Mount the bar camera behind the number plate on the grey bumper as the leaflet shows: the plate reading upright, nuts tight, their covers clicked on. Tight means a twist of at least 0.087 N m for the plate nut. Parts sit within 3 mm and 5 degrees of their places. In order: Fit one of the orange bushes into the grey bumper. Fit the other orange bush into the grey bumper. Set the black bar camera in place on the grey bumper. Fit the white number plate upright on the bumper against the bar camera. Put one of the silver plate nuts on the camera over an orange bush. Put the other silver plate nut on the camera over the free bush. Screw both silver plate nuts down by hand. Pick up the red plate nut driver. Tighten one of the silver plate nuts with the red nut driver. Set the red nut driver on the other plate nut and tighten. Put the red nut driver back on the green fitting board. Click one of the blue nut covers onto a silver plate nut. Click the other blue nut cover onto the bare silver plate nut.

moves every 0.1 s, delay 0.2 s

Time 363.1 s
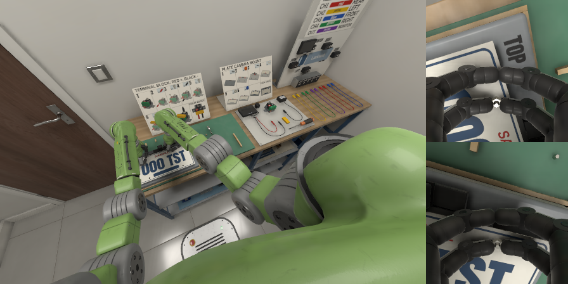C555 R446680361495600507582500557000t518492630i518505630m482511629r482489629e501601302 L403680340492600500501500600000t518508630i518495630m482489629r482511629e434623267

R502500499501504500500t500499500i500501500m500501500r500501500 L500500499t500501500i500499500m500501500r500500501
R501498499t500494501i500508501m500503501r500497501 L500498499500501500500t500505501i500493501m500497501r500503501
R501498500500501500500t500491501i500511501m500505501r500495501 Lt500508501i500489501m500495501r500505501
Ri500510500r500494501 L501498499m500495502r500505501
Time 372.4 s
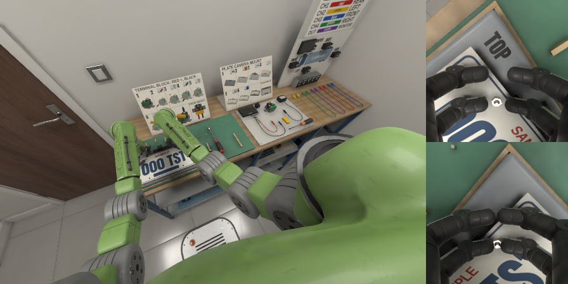C555 R450679361504600507592499461000t518492631i518507631m482511631r482488631e501623301 L403679341492600502524500597017t518517630i518484631m482483630r482517631e434625266

R506500495500545500500t500500498i500497497m500495498r500504498
R507500493500557500500m500495499
R506500492500559500500t500503498i500496497m500494498r500505498
R504500491500560499500t500501500i500498499m500496499r500503499
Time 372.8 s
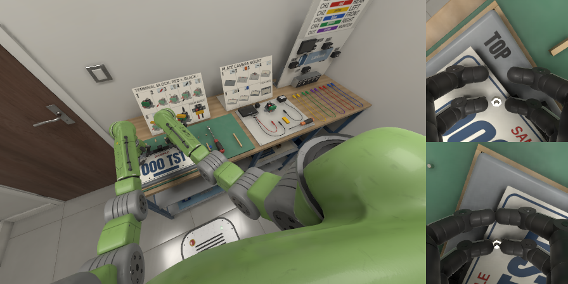C556 R452680360506600505568499427000t518492630i518506630m482510630r482488630e501623301 L403679341492600502524500597017t518517630i518484631m482483630r482517631e434625266

R503500490500560499500t500501500i500498499
R500500490500560499500
R499501491500560500500
R497501491500560500500
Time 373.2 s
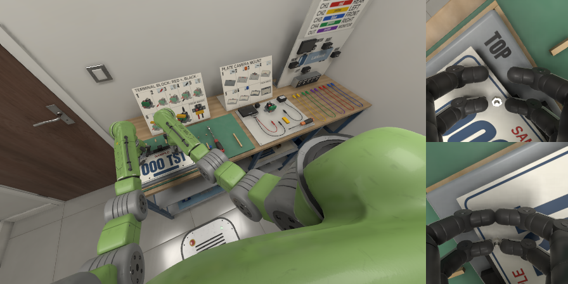C555 R453679357508600499490500400000t518492630i518505630m482510630r482488630e501620301 L403680341492600502524500597017t518517630i518484631m482483630r482517631e434625267

R496501492499560500500
R495501494499559500500
R494501495499560500500r500504499
R493501497499560499500
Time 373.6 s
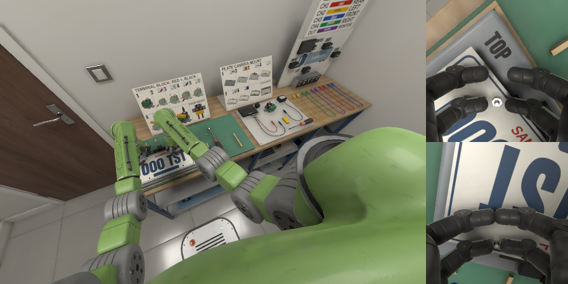C555 R451679353505600493419500442000t518492630i518505630m482510631r482488630e501616301 L403680341492600502524500597017t518517630i518484631m482483630r482517631e434625267

R493501499499560500500
R493501501500560500500
R493502502500560500500
R494502504500559500500
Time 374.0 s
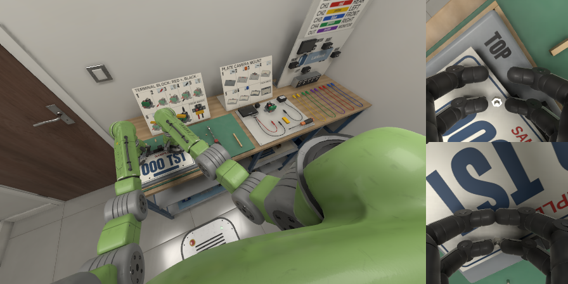C555 R447679353498600491403500522000t518492630i518505630m482511631r482489630e501613302 L403680341492600502524500597017t518517630i518484631m482483630r482517631e434625267

R495501505500560501500
R497501506500560500500
R498501507500560500500
R500501508500560500500
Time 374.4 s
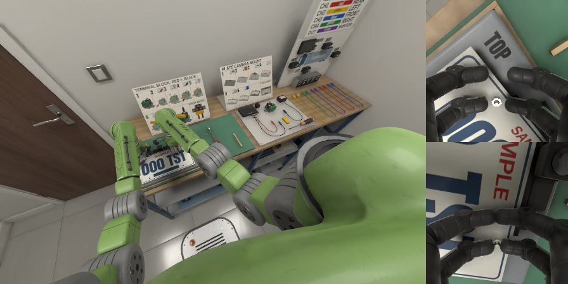C555 R444679355493600496452500588000t518492630i518505630m482511631r482489630e502610301 L403679341492600502524500597017t518517630i518484631m482483630r482517631e434625266

R502501508500560501500
R504501507501560501500
R505501507501560500500
R506501506500560500500
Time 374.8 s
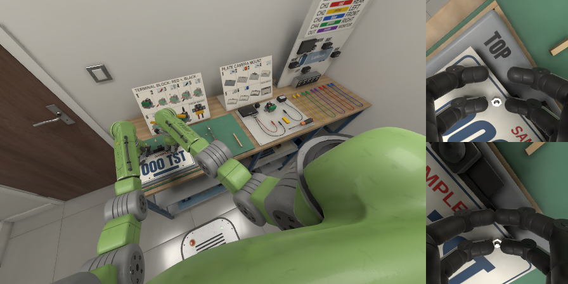C555 R444679359492600502534501594000t518492630i518505630m482511631r482489630e502607301 L403679341492600502524500597017t518517630i518484631m482483630r482517631e434625266

R507501505500556500500
R505501502501536500500
R502501501501514500500
R501500500t500499500i500501500m500498499r500501500
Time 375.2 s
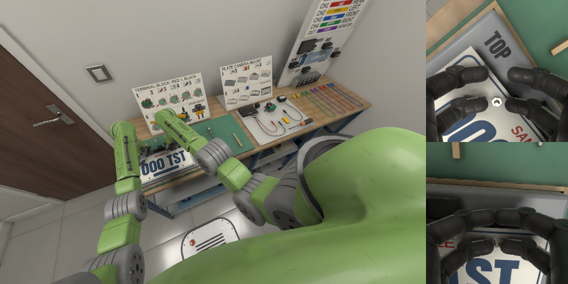C555 R447679361496600507591500541000t518492630i518505630m482510631r482488630e501604301 L403679341492600502524500597017t518517630i518484631m482483630r482517631e434625267

R501499499500500500500t500495500i500507500m500503499r500498500
Rt500492501i500511501m500506500r500495501
Rt500493500m500506500
Rt500496500
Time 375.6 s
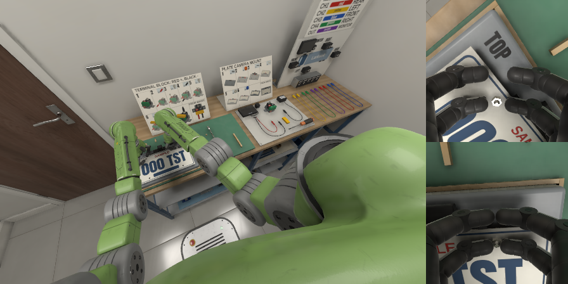C555 R447679361497600507593500536003t518489630i518509630m482511630r482488630e501603301 L403679341492600502524500597017t518517630i518484631m482483630r482517631e434625266

R500499499500496500500r500497500
R498499497500476500500
R495499495500455500500
R495499494500443501500
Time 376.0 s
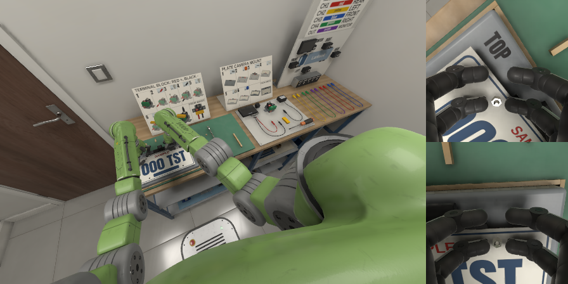C556 R447679361497600507591500540016t518484630i518516631m482516630r482484630e501603301 L403679340492600502524500597017t518517630i518484631m482483630r482517631e434625266

R496499493500440501500r500501500
R498499491500440501500
R499500490500441500500
R501500490500440500500
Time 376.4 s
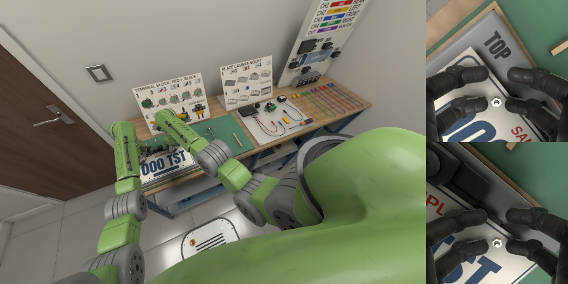C556 R444679359492600503535500594017t518483630i518516631m482517630r482483630e502606301 L403679340492600502524500597017t518517630i518484631m482483630r482517631e434625266

R502499490500440500500
R505499491500440501500
R506499492500441501500
R508500494499441500500
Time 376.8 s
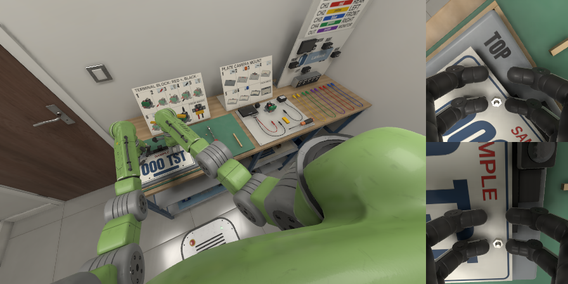C556 R444679355493600496453500588017t518484630i518516631m482516630r482484630e502608301 L403679340492600502524500597017t518517630i518484631m482483630r482517631e434625266

R509499495500441500500
R509499497500440500500
R510500498500440500500
R509499500500440500500
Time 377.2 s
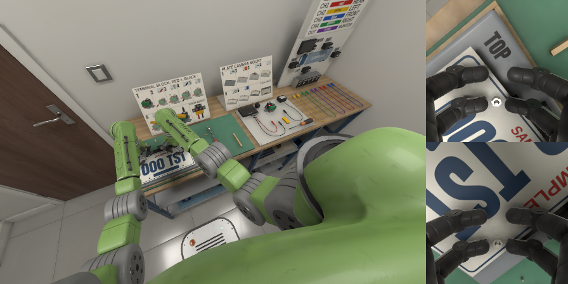C556 R448679352498600491403500523017t518484630i518516631m482517630r482484630e502609301 L403680340492600502524500597017t518517630i518484631m482483630r482517631e434625266

R510499502500441500500
R509499504500441500500
R507500505500441500500
R505499506500440500500
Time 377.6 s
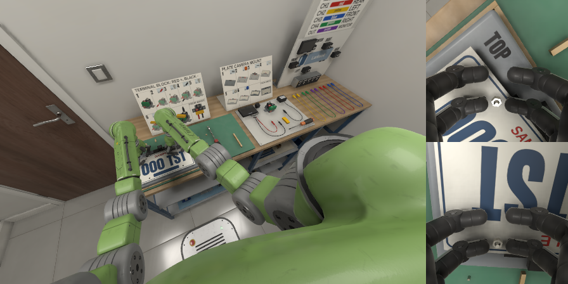C556 R451679353505600492418499442017t518484630i518516631m482517630r482484630e502612301 L403679340492600502524500597017t518517630i518484631m482483630r482517631e434625266

R504499507501440500500
R503499508501441500500
R501500508500441500500
R498499508500440500500
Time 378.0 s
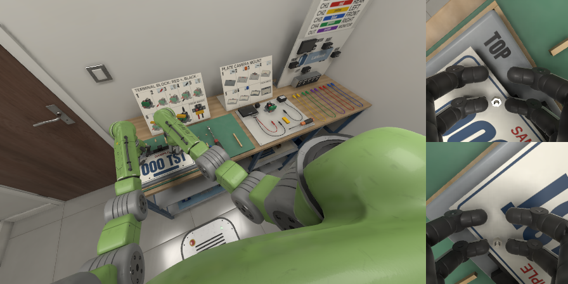C556 R453679356509600499489499401017t518484630i518516631m482517630r482484630e501615301 L403679340492600502524500597017t518517630i518484631m482483630r482517631e434625266

R497500507500440501500
R495499506501440501500
R495500504501444500500t500503500i500496499m500498500r500502500
R496500502501464500500t500505500i500494499m500495500r500505500
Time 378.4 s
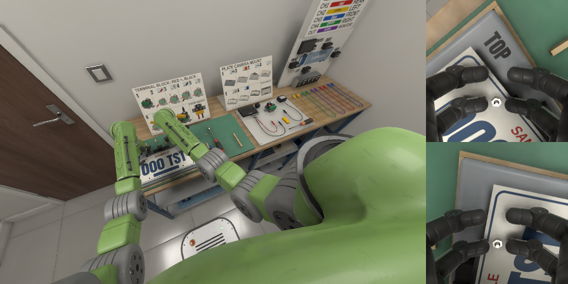C556 R452680360506600505568499426017t518484630i518516631m482517630r482484630e501618301 L403679340492600502524500597017t518517630i518484631m482483630r482517631e434625266

R499501500
R501501499500498500500t500504500i500495500m500495500r500505500
Rt500503500i500495500m500496500r500504500e500514501
Rt500503500i500495500m500501500r500499500e500514501
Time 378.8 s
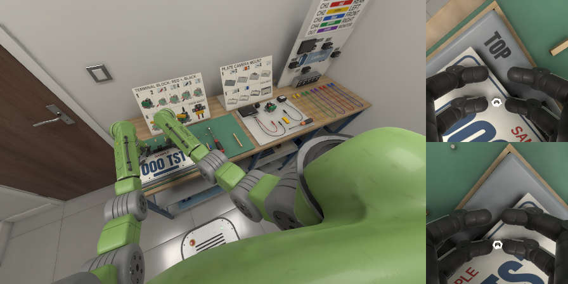C556 R450680361504600508592500461007t518488630i518511630m482512630r482488630e502621300 L403679340492600502524500597017t518517630i518484631m482483630r482517631e434625266

Rt500503500i500495500m500501500r500499500
R502501498500504500500t500504500
R504500497500524500500t500504500
R507500495500545500500t500500499i500499499m500499500r500501500
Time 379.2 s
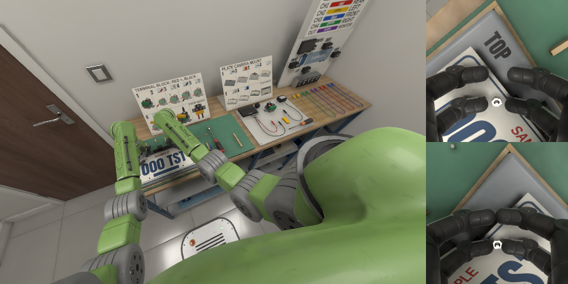C556 R450680361504600508592500461000t518492631i518506631m482512630r482488630e502620301 L403679341492600502524500597017t518517630i518484631m482483630r482517631e434625266

R508500493500557500500t500500498i500496497m500497499r500503499
R507500492500560500500
R504500491500560500500t500502499i500496498r500503499 Lr500499500
R503500490500560499500
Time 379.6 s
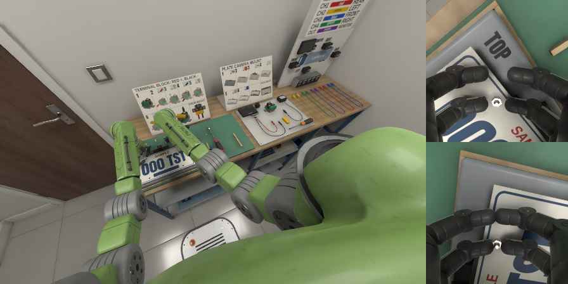C556 R453680359507600504551500414000t518492630i518505630m482511630r482488630e502619301 L403679341492600502524500597017t518517630i518484631m482483630r482517631e434625266

R501500490500560499500
R499500490500559500500 Lr500501500
R496500491500559500500 Lr500501500
R495500492499560500500
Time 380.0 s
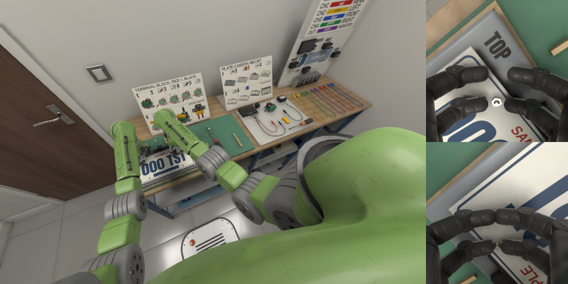C556 R453680356508600498469500405000t518492630i518505630m482511629r482489629e501615301 L403680340492600502524500597017t518517630i518484631m482483630r482516630e434625266

R494500494499560500500
R493500495500560500500
R493500497500560500500e500495502
R492500498500559500500e500496502
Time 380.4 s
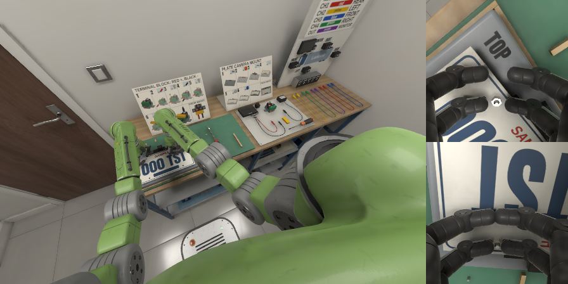C556 R450680353504600492408500460000t518492630i518505630m482511630r482489629e501610302 L403680341492600502524500597017t518517630i518484631m482483630r482517630e434625266

R493500501499559500500t500501499i500497499e500495502 Le499499501
R493501502500560500500e500499501
R494501504500560500500e501503500
R495500505500559500500
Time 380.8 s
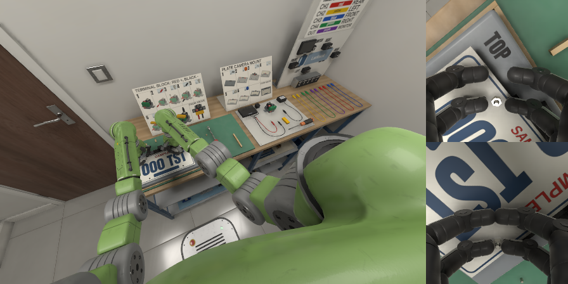C555 R447680353497600492409501542000t518492630i518505630m482512630r482489629e501609302 L403680341492600502524500597017t518517630i518484631m482483630r482517630e434625266

R497500507500560500500i500498498
R498500508500560500500
R500501508501560501500
R502501508501559500500i500498499
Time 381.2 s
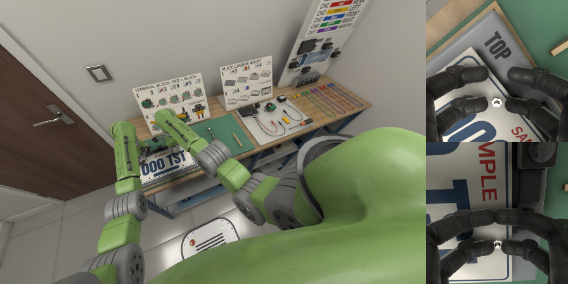C556 R444680356492600497472501596000t518492630i518505630m482512630r482489629e502608301 L403680340492600502524500597017t518517630i518484631m482483630r482517630e434625266

R504500507500559500500
R505500507500559500500r500502500
R506500506501560500500
R507500505501556500500
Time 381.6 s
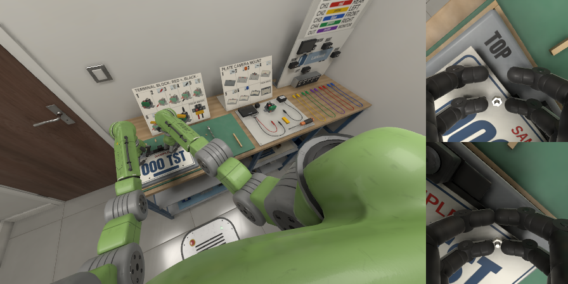C555 R445680359493600504553501585000t518492630i518505630m482511629r482489629e501605301 L403680341492600502524500597017t518517630i518484631m482483630r482517630e434625267

R505501503501536500500
R503500501501515500500
R501499500t500499500i500501500m500499500r500501500
R501498500t500494500i500508500m500503500r500497500
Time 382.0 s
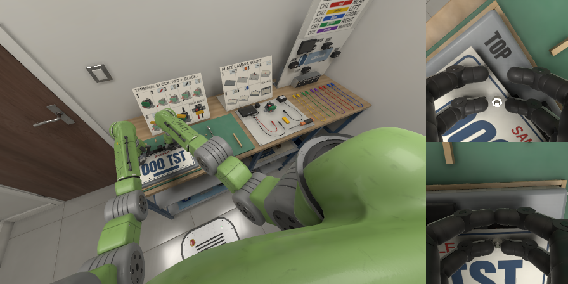C555 R447680361497600508593500536000t518492630i518505630m482511629r482489629e501602302 L403680341492600502524500597017t518517630i518484631m482483630r482517630e434625267

R501498499500499500500t500492500i500512500m500505501r500495501
Rt500493500m500505501r500495501
R501499499i500506501
R501499499500496500500
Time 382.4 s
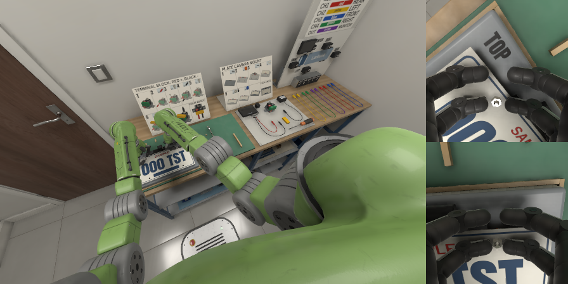C556 R447680361497600508593500536011t518485630i518513630m482514630r482486630e501601301 L403680340492600502524500597017t518517630i518484631m482483630r482517630e434625266

R498499497500476500500
R495499495500455500500
R494499493500443501500
R496499492500441501500
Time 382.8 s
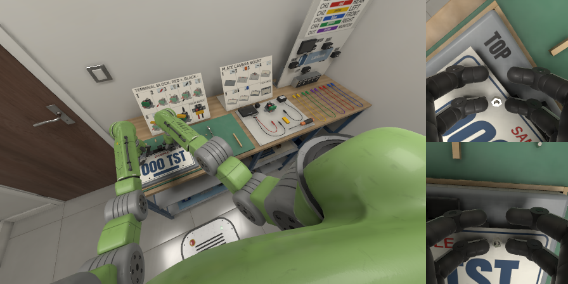C556 R446680361496600507583500555017t518483630i518517631m482516630r482484630e501602301 L403680340492600502524500597017t518517630i518484631m482483630r482517630e434625266

R498499491500440501500
R499499491500440500500
R501500491500441500500
R503499491500441500500
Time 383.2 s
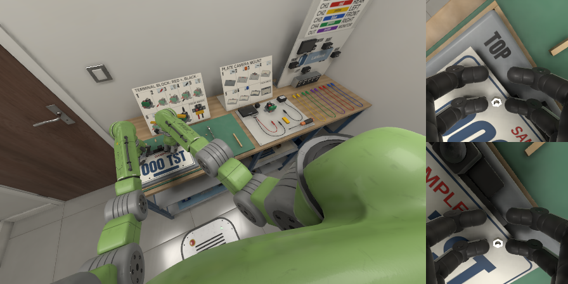C556 R444679357491600501514500599017t518483630i518517631m482516631r482484631e502605301 L403680340492600502524500597017t518517630i518484631m482483630r482517630e434625266

R505499491500441500500
R506499492499440500500
R507500493499440500500
R509499495500440501500
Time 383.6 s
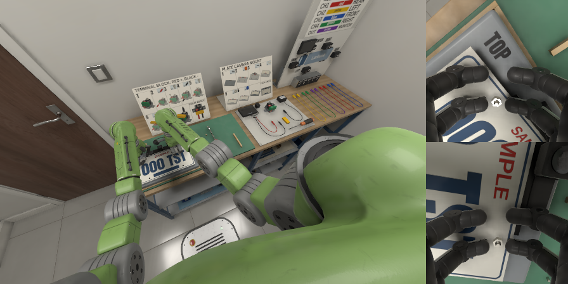C556 R445679354494600495436500577017t518483630i518517631m482516631r482484631e502606301 L403680340492600502524500597017t518517630i518484631m482483630r482517630e434625266

R510500496500440501500
R510499498500441500500
R509499500500441499500
R509500502500440500500
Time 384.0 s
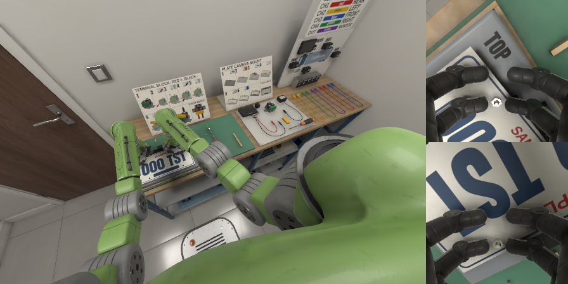C556 R449679352499600491400499502017t518483630i518517631m482516631r482484630e502609301 L403680340492600502524500597017t518517630i518484631m482483630r482517630e434625266

R509500504500440500500
R508499506500441500500
R506499507500441500500
R504499507500440500500
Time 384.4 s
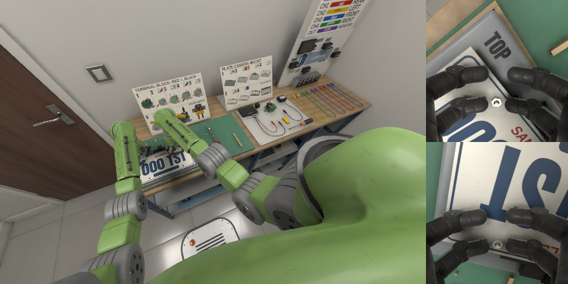C556 R452679354506600494432500426017t518483630i518517631m482516631r482484630e501611301 L403680340492600502524500597017t518517630i518484631m482483630r482517630e434625266

R502500507501440500500
R500500508501440500500
R499500507500441500500
R497499507500441500500
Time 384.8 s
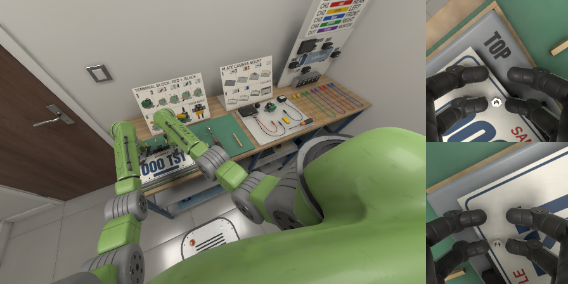C556 R453680357509600501511500401017t518483630i518517631m482516630r482484630e501615301 L403680340492600502524500597017t518517630i518484631m482483630r482517630e434625266

R495499506500440501500
R495500504500444501500t500504500i500497499m500497500r500503500
R497501502501464500500t500506500i500495499m500495500r500505500
R499502500501486500500i500495500
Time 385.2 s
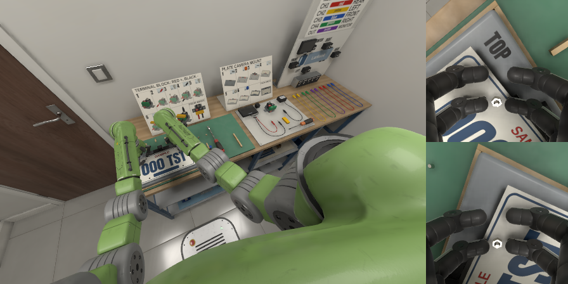C556 R451680361505600506581499442017t518483630i518517631m482516631r482484631e501618301 L403680340492600502524500597017t518517630i518484631m482483630r482517630e434625266

Rt500504500i500495500m500498500r500505500
Ri500495500m500501500r500500501
Rt500503500i500495500r500499500
Rt500503500i500495500
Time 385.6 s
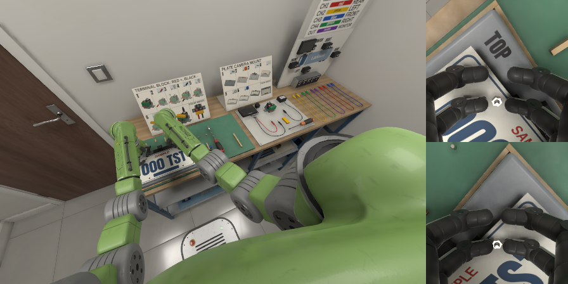C555 R450680362503600508592500461005t518489630i518511631m482513630r482488630e502620301 L403680341492600502524500597017t518517630i518484631m482483630r482517630e434625267

Rt500504500i500495500
Rt500504500m500501501
R502501498500504500500t500499500i500499500r500499501
R505501497500524500500t500500499i500497498m500498500r500502500
R507501494500546500500i500497497
